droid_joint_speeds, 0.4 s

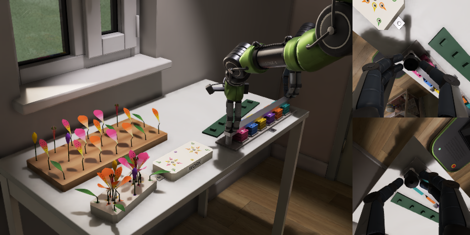R joints 10 -13 83 -33 -39 -128, 388 -316 77, 0 0 -100, -74 67 0, 33, tips 0 -25 146, 12 25 147, -12 25 147. L joints -19 -11 81 31 -38 131, 389 75 77, 0 0 -100, 65 -76 0, 33, tips 0 26 145, 12 -25 146, -12 -24 147. Torso joints 835. Base. Camera -185 1027 608, 58 -70 -43, -76 -65 4

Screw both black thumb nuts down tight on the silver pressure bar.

[-0.13, 0.07, -0.07, -0.33, -0.44, 0.81, 0.90, 0.000, 0.034, -0.012, 0.000, -0.026, -0.009, 0.000, -0.026, -0.009, 0.12, 0.07, -0.06, 0.34, -0.42, -0.81, 0.82, 0.000, -0.011, 0.000, 0.000, 0.009, 0.000, 0.000, 0.007, 0.000, 0.000, 0.000, 0.000, 0.000]
